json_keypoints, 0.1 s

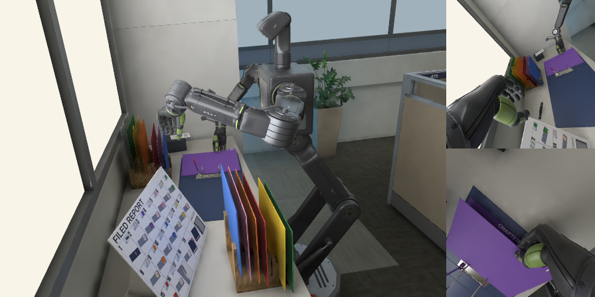R 312 -380 36, 7 90 -43, 19 -44 -88, 0, tips 15 43 123, 20 53 125, 5 52 124, -12 49 121, -27 50 109. L 441 272 392, 9 -23 -97, -34 91 -25, 29, tips 15 -25 124, 21 -69 125, 4 -69 125, -12 -70 122, -27 -72 109. Base. Camera 314 1376 775, -2 -92 -38, -100 5 -7
{"right": {"points": [303.3, -487.6, 87.7, 309.7, -375.4, 44.4, 313.4, -384.2, 26.8], "thumb": [15.1, 42.8, 123.1], "index": [19.9, 53.5, 125.4], "middle": [4.9, 51.5, 124.3], "ring": [-12.3, 49.5, 121.4], "little": [-27.3, 50.0, 108.8]}, "left": {"points": [430.5, 300.0, 508.1, 433.0, 294.6, 385.7, 449.5, 249.8, 398.0], "thumb": [14.8, -24.7, 124.5], "index": [21.0, -69.0, 125.4], "middle": [4.1, -69.1, 125.2], "ring": [-12.4, -69.6, 121.7], "little": [-27.3, -71.6, 109.3]}, "base": [0.0, 0.0, 0.000]}

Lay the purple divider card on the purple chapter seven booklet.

{"right": {"points": [303.6, -479.1, 95.5, 310.7, -373.6, 37.9, 314.3, -384.6, 21.6], "thumb": [17.8, 77.5, 102.7], "index": [19.5, 31.7, 114.7], "middle": [5.0, 43.7, 120.3], "ring": [-11.7, 46.7, 119.6], "little": [-27.0, 49.8, 108.7]}, "left": {"points": [430.4, 300.3, 508.1, 432.9, 294.5, 385.8, 449.3, 250.1, 398.0], "thumb": [14.8, -24.8, 124.5], "index": [20.9, -68.1, 125.6], "middle": [4.1, -69.4, 125.2], "ring": [-12.4, -70.3, 121.7], "little": [-27.2, -71.4, 109.3]}, "base": [0.1, -0.2, 0.000]}
